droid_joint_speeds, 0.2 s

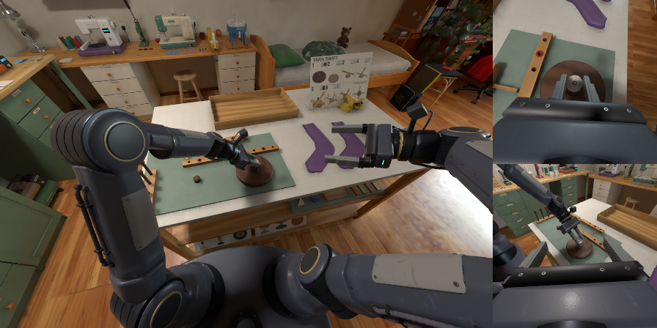R joints 39 -11 -2 109 53 88 66, 352 -272 315, 49 80 -35, 86 -50 5, 110. L joints -28 40 -10 102 57 30 77, 493 -81 89, 21 -70 -69, -96 -28 0, 31. Torso joints 426. Base. Camera 47 -7 633, 62 -5 -78, -8 -100 0

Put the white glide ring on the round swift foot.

[0.00, 0.00, 0.00, 0.00, 0.00, 0.00, 0.00, 0.00, 0.06, 0.04, 0.05, 0.02, 0.06, -0.04, -0.10, 1.00, 0.000, 0.000, 0.000, 0.00]
